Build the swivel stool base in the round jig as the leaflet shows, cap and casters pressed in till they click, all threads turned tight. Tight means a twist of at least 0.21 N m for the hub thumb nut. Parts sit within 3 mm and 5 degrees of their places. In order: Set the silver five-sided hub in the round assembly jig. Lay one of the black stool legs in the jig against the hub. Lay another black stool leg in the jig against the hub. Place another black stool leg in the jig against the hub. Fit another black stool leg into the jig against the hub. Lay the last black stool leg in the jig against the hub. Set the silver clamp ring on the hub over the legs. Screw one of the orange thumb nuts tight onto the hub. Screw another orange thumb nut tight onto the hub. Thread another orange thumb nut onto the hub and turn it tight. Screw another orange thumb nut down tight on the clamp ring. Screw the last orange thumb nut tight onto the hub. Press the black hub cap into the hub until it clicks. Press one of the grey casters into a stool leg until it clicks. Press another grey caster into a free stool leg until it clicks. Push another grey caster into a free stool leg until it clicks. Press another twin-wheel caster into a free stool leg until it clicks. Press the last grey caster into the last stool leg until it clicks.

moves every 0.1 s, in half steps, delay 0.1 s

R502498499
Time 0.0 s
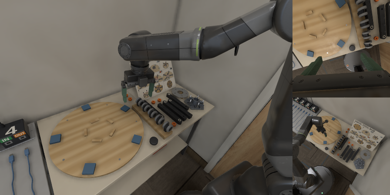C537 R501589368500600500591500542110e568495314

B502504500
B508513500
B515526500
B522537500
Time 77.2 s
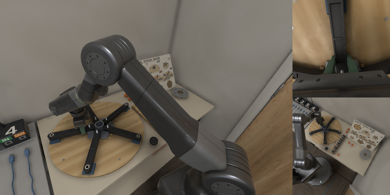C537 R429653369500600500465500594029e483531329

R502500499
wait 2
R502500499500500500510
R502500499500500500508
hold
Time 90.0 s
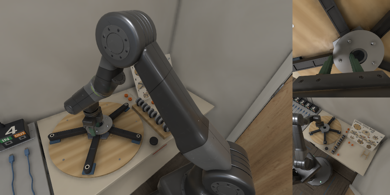C537 R448646365500600500510500599047e494517326

hold
hold
hold
hold
R502498499500500500510
R502498499500500500508
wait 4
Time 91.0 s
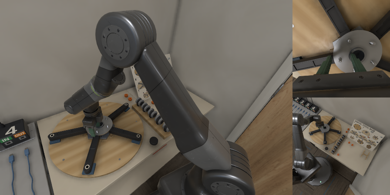C537 R448646365500600500510500599055e494517326

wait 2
R502482499
R504464501
R514450510500492500500
R529446524500482500500
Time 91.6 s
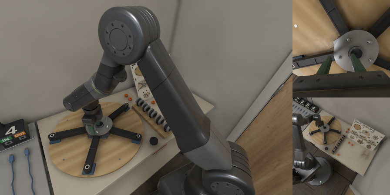C537 R449640366500600500508500600055e498513326

R551448546500474500500
R570454565500468500487
R583464578500466500500
R589474582500464500500
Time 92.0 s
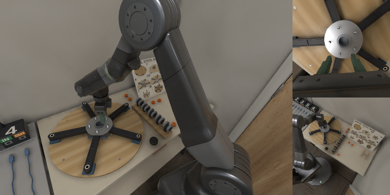C537 R465629381500600500482500598053e509507331

R592482585502462499500
R592488585501462497500
R594492585501464497500
R592496585502464499500
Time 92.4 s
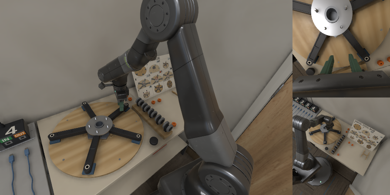C537 R482628398500600500458500591042e518506341

R592500585500462500500
R592504585500462500500
R591510583502462499500
R589514584502462499500
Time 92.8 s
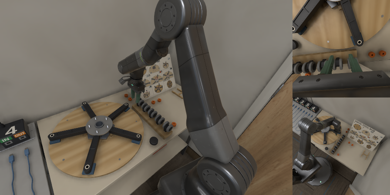C537 R504629419500600500432500573042e527508352

R589520584502464499500
R589528582502464499500
R585536579500462500500
R580546575500464500500
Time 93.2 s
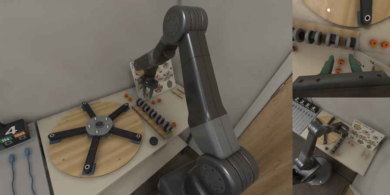C537 R523636437500600499414500551042e534516366

R564558559502468499500
R545564540502472499500
R522554520502480499500
R509540508502490499500
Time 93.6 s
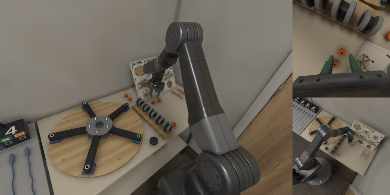C537 R531649445500600500406500535042e538527377

R500520500
R499506498
hold
hold
hold
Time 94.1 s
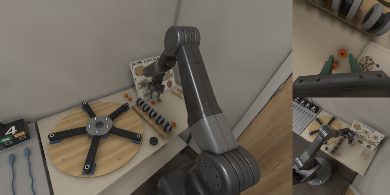C537 R531651445500600500406500535042e537528378

hold
R499498496
R497498497
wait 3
R499514498
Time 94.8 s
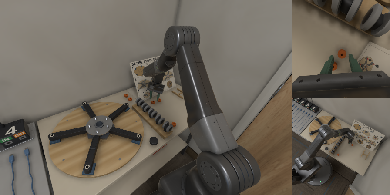C537 R531651445500600500406500535042e537528378

R497532499
R498538501
R500532500500500500473
R501516497
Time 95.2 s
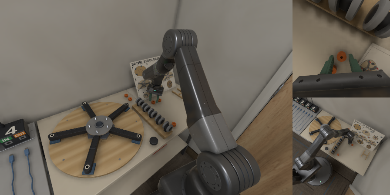C537 R530658445500600500406500535042e536533381

R501504497
hold
R500496500
R499482498
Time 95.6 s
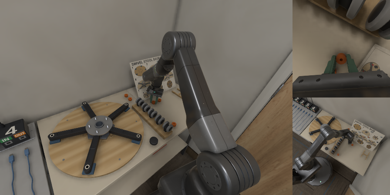C537 R531659445500600500406500535028e536533381

R499464498
R497444497500496500500
R491430492500490500500
R472426480500482500500
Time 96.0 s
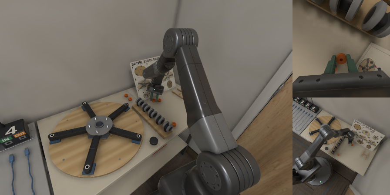C537 R530648445500600500405500532028e537527376

R450432464500476500500
R427444451500470500500
R411452441500468500500
R403462435500466500500
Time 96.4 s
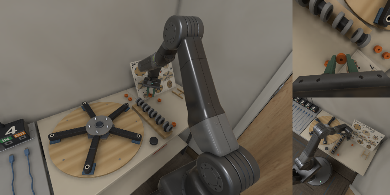C537 R517636437500600501401500514028e531517365

R402472434498466501500
R402480434498466501500
R399482432500468500500
R399486432500468500500
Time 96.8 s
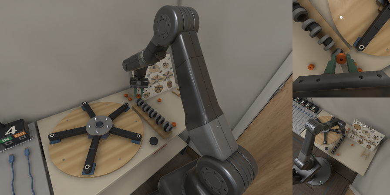C537 R496631423500600500401501488028e521513354

R399490432498466501500
R400494434499466503500
R400498434501466502500
R400502434500466500500
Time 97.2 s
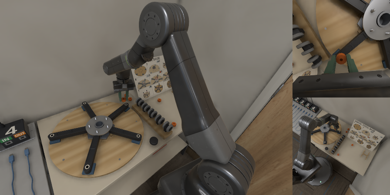C537 R471629406500600501408501460028e511513346

R399506432500466500500
R402512434500468500500
R408518438499470503500
R424524449499474503500
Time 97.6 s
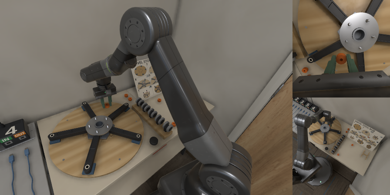C537 R451631394501600501419501441028e500518338

R446528463501478502500
R472530478500486500500
R491528491500494500500
R499518498
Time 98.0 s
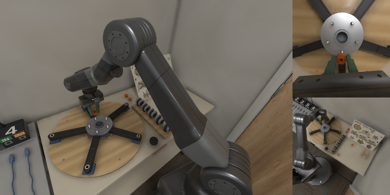C537 R441638387501600500428501431028e494523337

hold
hold
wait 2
R504498501
R507498502
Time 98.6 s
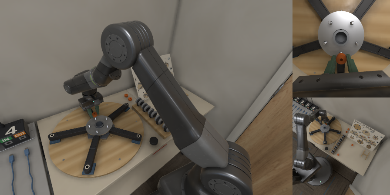C537 R441640387501600501428501430028e493523337

hold
hold
hold
hold
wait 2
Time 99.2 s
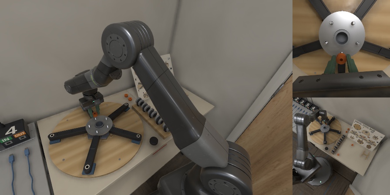C537 R441640387501600501428501430028e494523337

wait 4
R501504497499500503500
R501510497
R503514497
R503514497
R502514499
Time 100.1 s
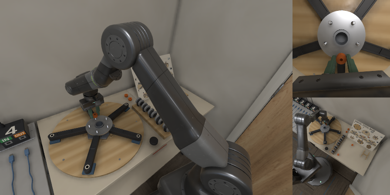C537 R441643387500600500428500430028e493524337

R502512499500508500500
R502506499500546500500
R501502497500586500500
R501502497500606500500
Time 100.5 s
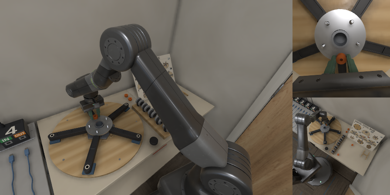C537 R441644387500600500409500458028e492525338

R502502499500610500500
R500502500498612501500
R500502500498612501500
R500502500500612500500
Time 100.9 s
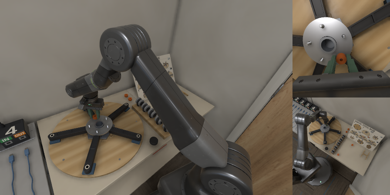C537 R441644387500600500404500528028e492526338

R500502500500612500500
R500502500500610500500
R502502499500610500500
R503502501500612500500
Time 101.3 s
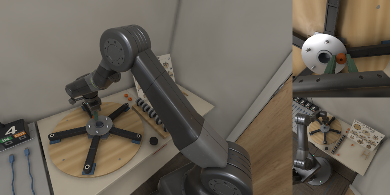C537 R441644387500600500456500590028e492526338

R503502501500612500500
R503502501500612500500
R503502501500610500500
R503502501500610500500
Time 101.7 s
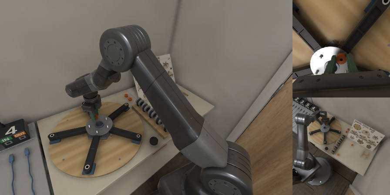C537 R441644387500600500537500593028e492526338

R503502501498612501500
R503502501498612501500
R504502501500612500500
R504502499500612500500
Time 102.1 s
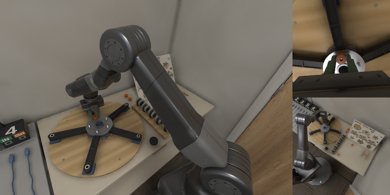C537 R441644387500600500593500536028e492526338

R504502499501610502500
R504502499501610502500
R504502499500612500500
R504502499500612500500
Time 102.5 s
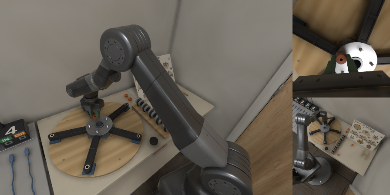C537 R441644387500600500590500456028e492526338

R504502499500610500500
R504502499500610500500
R504502499500612500500
R503502497500612500500
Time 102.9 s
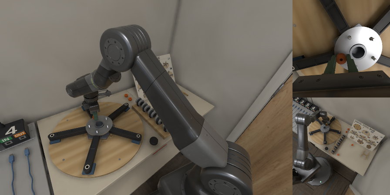C537 R441644387500600500528500404028e492526338

R501502497500604500500
R501502497500566500500
hold
hold
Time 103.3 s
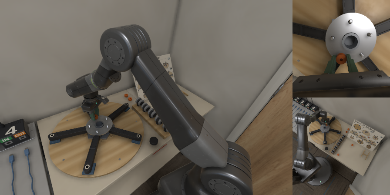C537 R441644387500600500469500405028e492526338

hold
R502498499
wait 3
R502498499500500500510
R502498499500500500508
hold
hold
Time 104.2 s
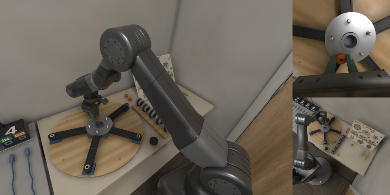C537 R441644387500600500469500405038e492525338

R502498499500482500500
R504500499501440502500
R504502499501404502500
R503500501500388500500
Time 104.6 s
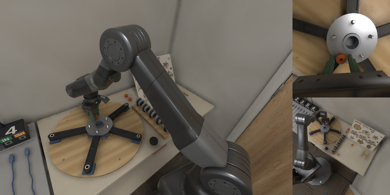C537 R441645387500600500498500400036e492525338

R501498502500386500500
R501498502500386500500
R502498499500386500500
R502498499500386500500
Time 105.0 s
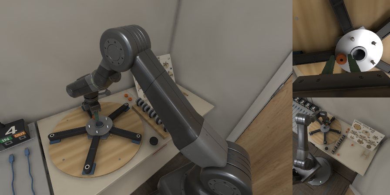C537 R441645387500600500581500442036e492526338

R502498499500386500500
R502498499501386502500
R502500499501388502500
R502498499500388500500
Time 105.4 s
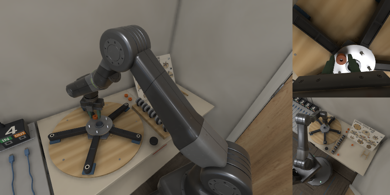C537 R441645387499600500597501523036e492526338

R500498500500386500500
R499498498500386500500
R501498497502386499500
R501498497503386501500
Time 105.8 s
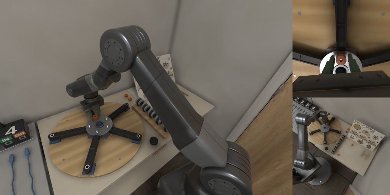C537 R440645387500600500546500589036e492526338

R504498499501386502500
R504498499500386500500
R502498499500386500500
R501498497500386500500
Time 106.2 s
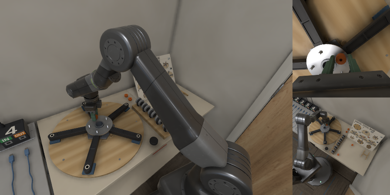C537 R441645387500600500473500596036e492526338

R504498499500388500500
R504498499503388501500
R504498499501404502478
R501498497500448500500
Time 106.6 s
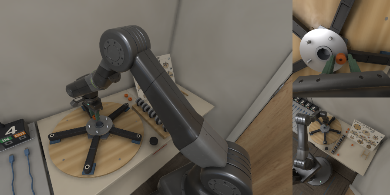C537 R441645387500600500407500538036e492526338

R502498499500484500500
hold
hold
hold
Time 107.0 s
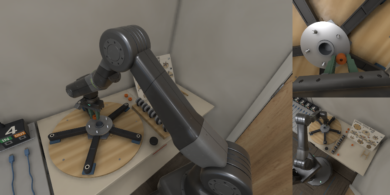C537 R441645387500600499405500531028e492526338

R502498499500518500500
R502498499500562500500
R502498499500598500500
R502498499500612500500
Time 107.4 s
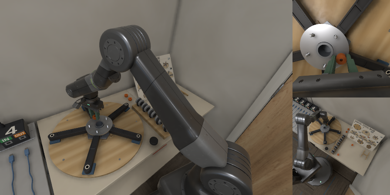C537 R441645387500600500425500567028e492526338

R502498499500614500500
R502498499500614500500
R504498499500614500500
R504498499500614500500
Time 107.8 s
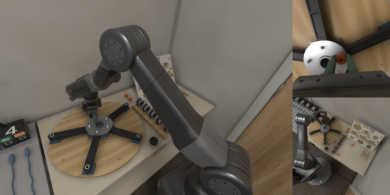C537 R441645387500600500502500600028e492526338

R504498499498614501500
R504498499498614501500
R504498499498614501500
R504498499498614501500
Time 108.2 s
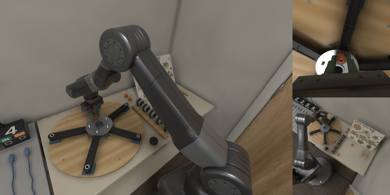C537 R441645387500600500569500572028e492526338

R503498497498614501500
R501498497498614501500
R501498497498612501500
R501498497498612501500
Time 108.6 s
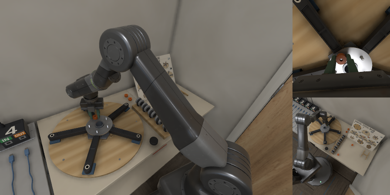C537 R441645387500600500599500484028e492526338

R501498497498614501500
R501498497498614501500
R501498497499614503500
R501498497499614503500
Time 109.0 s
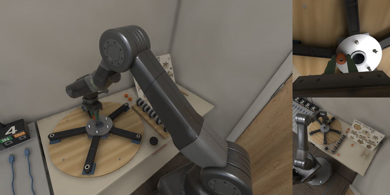C537 R441645387500600500562500421028e492526338

R502498499499614503500
R502498499499614503500
R502498499500596500510
R500498500500552500508
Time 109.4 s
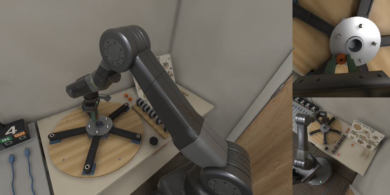C537 R441645387500600500482500402028e492526338

hold
R500498500501502502500
hold
hold
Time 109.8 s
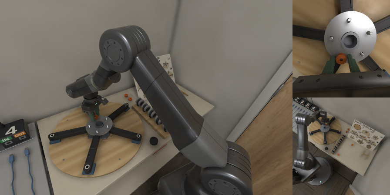C537 R441645387500600500468500405036e492526338

R504498499500482500500
R504498499500438500500
R502498499500402500500
R502498499500390500500
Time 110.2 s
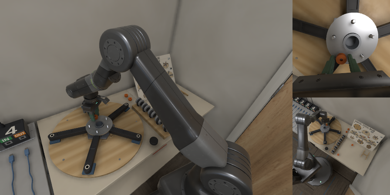C537 R441645387500600500499500400036e492526338

R502498499500388500500
R502498499500388500500
R502498499500388500500
R501498497500388500500
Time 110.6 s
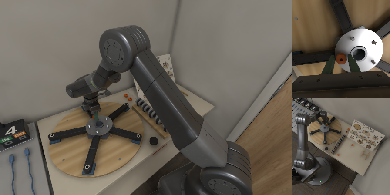C537 R441645387500600500580500441036e492526338

R503498497501388502500
R504498499501388502500
R503498501500388500500
R502498499500388500500
